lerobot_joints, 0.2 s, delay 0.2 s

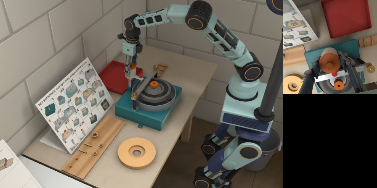R joints -26 41 -39 86 28 59 -12, 601 -3 1000, 7 -1 -100, -13 -99 0, 55. Torso joints 381. Base. Camera 90 1328 2032, 25 -72 -64, -95 -33 1
{"j1.pos": -25.6, "j2.pos": 40.6, "j3.pos": -38.6, "j4.pos": 86.2, "j5.pos": 28.0, "j6.pos": 58.9, "j7.pos": -11.9, "grip.pos": 40, "t1.pos": 380.7, "forward.pos": 0.0, "left.pos": 0.0, "turn_left.pos": 0.0}

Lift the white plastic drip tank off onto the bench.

{"j1.pos": -23.5, "j2.pos": 42.3, "j3.pos": -38.4, "j4.pos": 78.5, "j5.pos": 26.5, "j6.pos": 67.9, "j7.pos": -10.2, "grip.pos": 33, "t1.pos": 380.8, "forward.pos": 0.0, "left.pos": 0.0, "turn_left.pos": 0.0}
